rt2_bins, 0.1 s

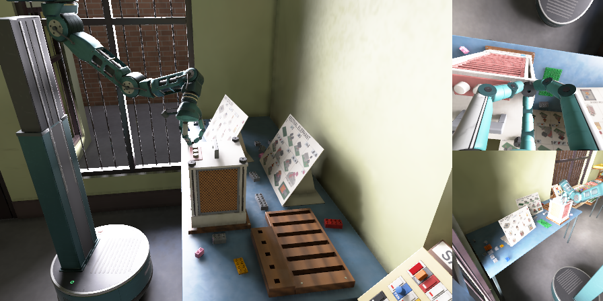R 579 -191 1055, 0 0 -100, 23 97 0, 19, tips 0 -16 150, 17 10 150, -15 9 150. Base. Camera 741 -1306 1565, -2 90 -44, 100 2 -1

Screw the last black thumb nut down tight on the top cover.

0 128 129 128 128 128 114 200 128 128 128 128 128 128 128 128 128 128 128 128
